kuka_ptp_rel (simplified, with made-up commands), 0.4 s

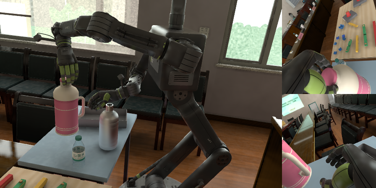R joints 12 38 -73 130 -42 -83 150, 372 -87 155, 65 54 -53, 64 -77 0, 40, tips 15 20 125, 21 75 125, 4 75 125, -12 75 122, -28 77 109. L joints 107 -9 -114 56 108 -115 159, 494 24 329, -5 1 -100, 23 -97 -2, 39, tips 15 -19 124, 21 -72 126, 4 -74 126, -12 -66 122, -28 -68 109. Torso joints 410. Base. Camera 361 1035 670, -18 -91 -36, -98 17 8

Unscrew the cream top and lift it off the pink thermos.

R: PTP_REL {A1 0.09, A2 -0.17, A3 -0.01, A4 0.01, A5 0.00, A6 -0.24, A7 -0.19}
R: GRIP(40.5)
L: PTP_REL {A1 -9.54, A2 -2.53, A3 6.10, A4 -0.75, A5 -8.35, A6 -0.62, A7 5.87}
L: GRIP(24.4)
